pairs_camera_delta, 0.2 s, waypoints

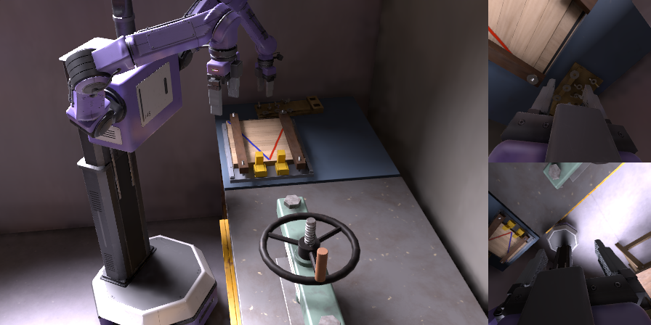R -49 -161 1370, 2 82 57, -40 53 -75, 94. L 92 -314 2298, 1 83 56, -55 -47 69, 55. Base. Camera 1197, -1 -82 -57

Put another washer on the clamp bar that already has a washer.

R: position x=+0 y=+0 z=+0 | L: position x=+77 y=+1 z=+34 rotation rx=+0.3 ry=+15.4 rz=+10.0 | base forward=+0 left=+0 turn_left=+0.0
